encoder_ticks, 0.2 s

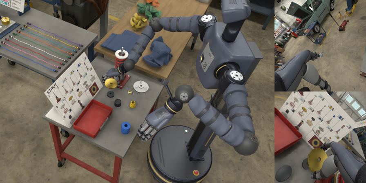R joints 66 32 -108 76 29 -51 98, 605 -211 121, 0 0 -100, 96 -29 -1, 85, tips 15 -2 124, 24 98 125, 6 98 125, -10 42 56, -22 42 51. L joints 95 84 -70 117 70 -91 55, 470 430 551, 0 0 -100, -91 -42 0, 96, tips 15 12 123, 21 -106 124, 4 -106 125, -13 -107 122, -28 -104 102. Torso joints 860. Base. Camera 694 1038 1512, -14 -64 -76, -99 8 11
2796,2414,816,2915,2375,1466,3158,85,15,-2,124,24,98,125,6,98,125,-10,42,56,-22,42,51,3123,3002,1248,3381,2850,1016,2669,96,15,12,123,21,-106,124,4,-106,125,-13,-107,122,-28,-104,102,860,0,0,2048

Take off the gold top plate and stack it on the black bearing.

2737,2357,813,2799,2342,1521,3175,71,15,11,126,23,90,126,6,93,126,-10,42,56,-22,42,51,3124,3002,1248,3381,2851,1016,2668,96,15,12,123,21,-106,124,4,-106,125,-13,-107,122,-28,-104,102,859,0,0,2048
